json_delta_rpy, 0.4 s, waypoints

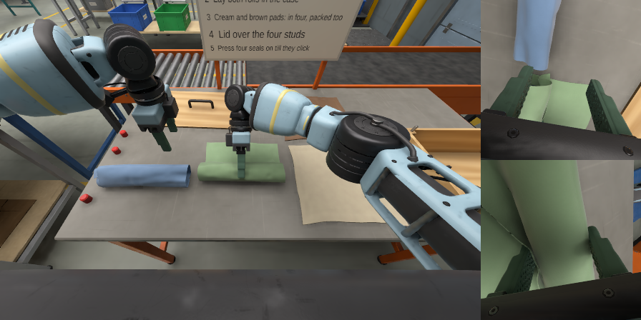R 493 -3 34, -59 0 -81, -81 1 59, 56. L 526 192 144, 1 0 -100, 100 0 1, 61. Base. Head 0 53. Camera 197 0 477, 60 0 -80, 0 -100 0

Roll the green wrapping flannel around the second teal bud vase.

{"right": {"position": {"x": -2.8, "y": 0.0, "z": 1.8}, "rotation": {"roll": -0.4, "pitch": 0.3, "yaw": 0.0}, "grip": 0.69}, "left": {"position": {"x": -0.2, "y": 0.0, "z": -0.1}}, "base": {"forward": -0.2, "left": -0.1, "turn_left": 0.0}}
